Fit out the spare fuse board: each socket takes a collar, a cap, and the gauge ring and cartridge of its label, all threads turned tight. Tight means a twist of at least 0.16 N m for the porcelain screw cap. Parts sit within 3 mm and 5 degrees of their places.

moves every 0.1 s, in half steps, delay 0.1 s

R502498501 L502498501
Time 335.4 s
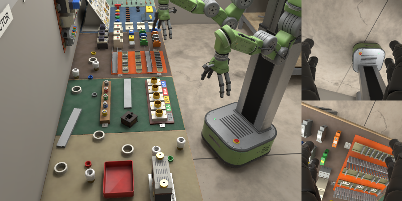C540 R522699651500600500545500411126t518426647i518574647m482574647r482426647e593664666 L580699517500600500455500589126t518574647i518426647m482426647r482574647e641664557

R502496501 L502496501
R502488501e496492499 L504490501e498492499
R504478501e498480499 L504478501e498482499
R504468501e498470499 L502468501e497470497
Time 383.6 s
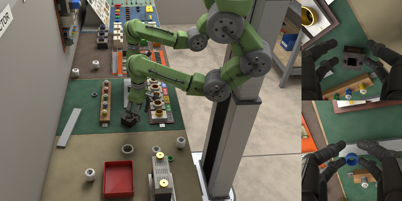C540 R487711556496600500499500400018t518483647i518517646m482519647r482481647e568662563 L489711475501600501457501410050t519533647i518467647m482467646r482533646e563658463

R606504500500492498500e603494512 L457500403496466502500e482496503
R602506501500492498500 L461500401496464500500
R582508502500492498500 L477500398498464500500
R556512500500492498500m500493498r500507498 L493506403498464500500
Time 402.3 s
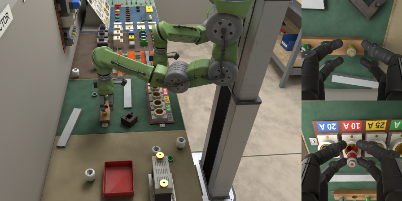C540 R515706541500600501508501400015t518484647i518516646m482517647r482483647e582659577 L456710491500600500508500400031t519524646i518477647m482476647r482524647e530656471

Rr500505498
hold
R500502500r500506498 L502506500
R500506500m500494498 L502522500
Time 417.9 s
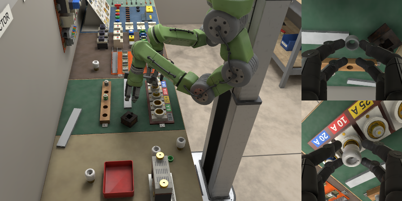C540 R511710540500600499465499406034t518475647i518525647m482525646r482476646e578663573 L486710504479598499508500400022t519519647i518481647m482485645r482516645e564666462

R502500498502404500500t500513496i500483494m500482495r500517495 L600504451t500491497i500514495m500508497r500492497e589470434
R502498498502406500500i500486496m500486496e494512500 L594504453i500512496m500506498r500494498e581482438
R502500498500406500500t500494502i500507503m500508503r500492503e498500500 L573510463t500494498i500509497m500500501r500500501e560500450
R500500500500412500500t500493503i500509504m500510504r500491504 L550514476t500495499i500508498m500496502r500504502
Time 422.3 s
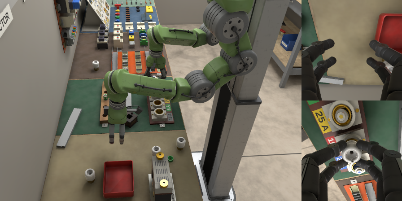C540 R511711541500600500407500536015t519485645i518516645m482514645r482485645e579661574 L472703436494600500507501400061t519538647i518462647m482462646r482538647e547657458

Rt500499500i500501500m500501500r500499500 L512500391498498496500
Rt500499500i500501500 L512500393498500494500
R500498496500492500500t500498500i500501500m500501500r500498500 L512500397498500494500
R500498496500454500500t500498500i500502500m500502500r500497500 L510498417498500496500
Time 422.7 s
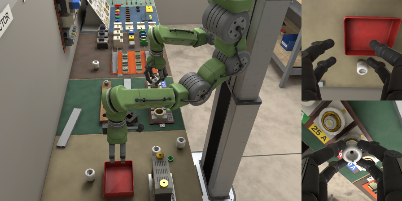C540 R511711540500600500415500552019t519483646i518518646m482516645r482483645e579661574 L475703412498600501507501400061t519538647i518462647m482462646r482538647e540655450

R500498496498420500500t500497500i500502500m500503500 L508498440498500496500
R500498498498438500500r500497500 L504500468
Rr500499500
hold
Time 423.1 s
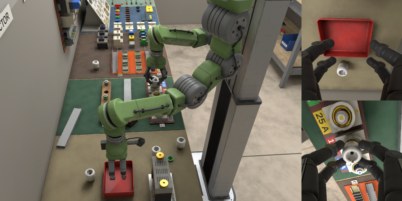C540 R511710540500600500401500515024t519480646i518520646m482519645r482480645e579662574 L476703401500600501507501400061t519538647i518462647m482462646r482538647e538653446

Rm500500499
Rm500499499
hold
L502498502
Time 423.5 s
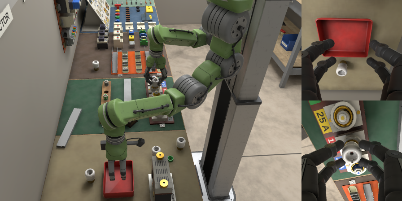C540 R511710540500600500401500514024t519480646i518520646m482520645r482480645e579662574 L476703402500600500508500400061t519538647i518462647m482462646r482538647e538653446

R502498502
Rm500498500
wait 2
R502498500500454500500
R502498500500410500500
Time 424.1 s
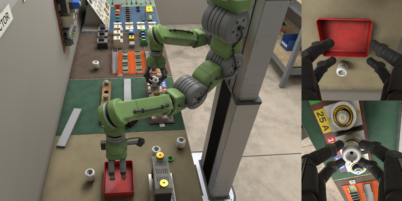C540 R511710540500600500400500502024t519480646i518520646m482519645r482480645e579663574 L476703402500600500508500400061t519538647i518462647m482462646r482538647e538653446

R502498500500394500500e496518498
R502498500500392500500 Le500494500
R502498500500392500500
R502496500500392500500
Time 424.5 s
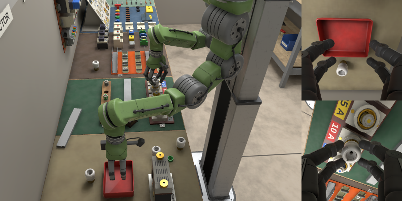C540 R511710540500600500429500430024t519480646i518520646m482518645r482479646e578666573 L476703402500600500507500400061t519538647i518462647m482462646r482538647e538652446

R502498502500392500500
R502500502500392500500r500502499
R500500500500390500500m500501500
R502500500500390500500
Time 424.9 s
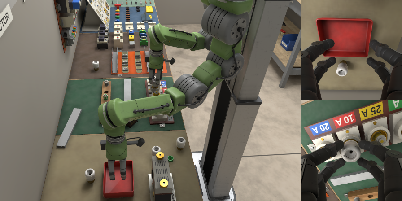C540 R511710540500600500502500400024t519480646i518520646m482518645r482480645e577669573 L476703402500600500508500400061t519538647i518462647m482462646r482538647e538652446

R502498500500392500500
R502498502500394500500e500500500
R502500502500392500500
R502500500500392500500m500499500e500498500
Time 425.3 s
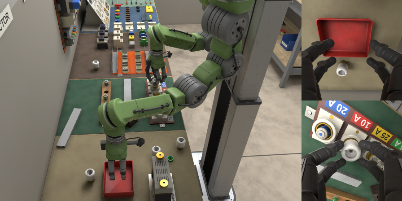C540 R511710540500600500573500432024t519480646i518520646m482519645r482481645e577670573 L476703402500600500508500400061t519538647i518462647m482462646r482538647e538652446

R502500500500392500500i500501500m500501500r500499501
R502500500500392500500t500499500m500502501r500498501
R502500502500392500500
R502500502500392500500
